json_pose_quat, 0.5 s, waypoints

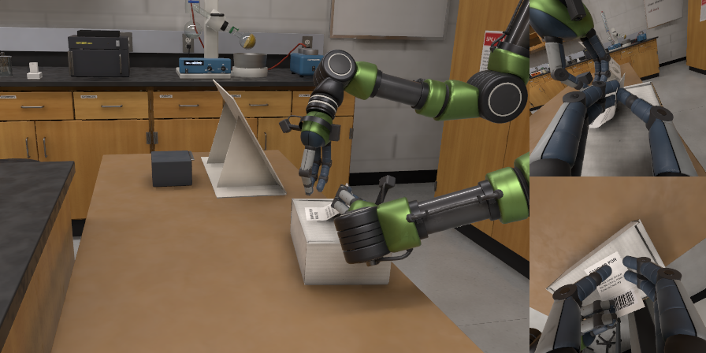R 561 -93 135, 3 -1 -100, -36 -93 0, 16, tips 0 -17 145, 12 15 147, -12 16 146. L 489 -43 131, 30 -95 3, -88 -29 -37, 0, tips 0 5 144, 12 -6 145, -12 -6 146. Base. Camera 570 940 464, 8 -95 -29, -99 -10 3
{"right": {"position": [0.561, -0.093, 0.135], "rotation": [0.003, 0.983, -0.182, 0.016], "gripper": 0.016, "thumb": [0.000, -0.017, 0.145], "index": [0.012, 0.015, 0.147], "middle": [-0.012, 0.016, 0.146]}, "left": {"position": [0.489, -0.043, 0.131], "rotation": [0.305, 0.474, -0.511, 0.649], "gripper": 0.000, "thumb": [0.000, 0.005, 0.144], "index": [0.012, -0.006, 0.145], "middle": [-0.012, -0.006, 0.146]}, "base": [0.000, 0.000, 0.000]}

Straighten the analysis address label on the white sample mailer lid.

{"right": {"position": [0.562, -0.093, 0.135], "index": [0.012, 0.015, 0.146], "middle": [-0.012, 0.016, 0.147]}, "left": {"position": [0.489, -0.042, 0.132], "rotation": [0.296, 0.482, -0.496, 0.659], "thumb": [0.000, -0.016, 0.132], "index": [0.012, 0.015, 0.134], "middle": [-0.012, 0.016, 0.134]}}
